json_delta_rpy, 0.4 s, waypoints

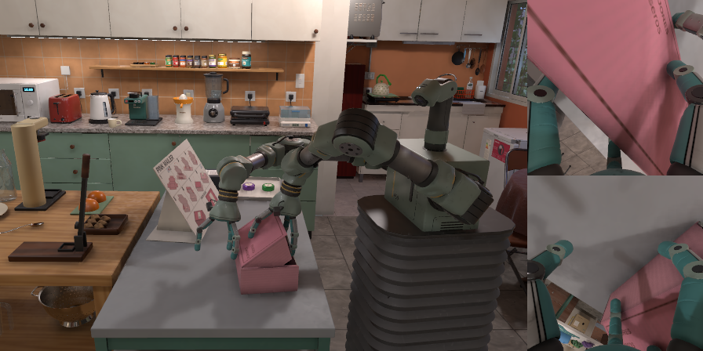R 664 -22 66, 17 25 -95, -98 0 -18, 119, tips 0 -67 147, 58 35 147, -58 34 146. L 497 4 105, 23 0 -97, 97 0 23, 125, tips 0 77 146, 62 -36 150, -54 -34 147. Base. Camera 718 1173 693, -14 -94 -31, -99 14 2

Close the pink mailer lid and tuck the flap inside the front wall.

{"right": {"position": {"x": 0.2, "y": -0.1, "z": 0.4}, "rotation": {"roll": 0.0, "pitch": -0.1, "yaw": 0.0}, "thumb": {"thumb_x": 0.0, "thumb_y": 0.1, "thumb_z": -0.1}, "index": {"index_x": 1.1, "index_y": -1.0, "index_z": 0.1}, "middle": {"middle_x": -0.3, "middle_y": -0.6, "middle_z": 0.0}}, "left": {"position": {"x": -10.4, "y": 0.2, "z": -0.4}, "rotation": {"roll": 0.0, "pitch": 0.1, "yaw": 0.0}, "grip": 0.76, "thumb": {"thumb_x": 0.0, "thumb_y": -7.9, "thumb_z": 1.8}, "index": {"index_x": -1.3, "index_y": 0.8, "index_z": 0.4}, "middle": {"middle_x": 3.7, "middle_y": 4.3, "middle_z": 0.9}}}
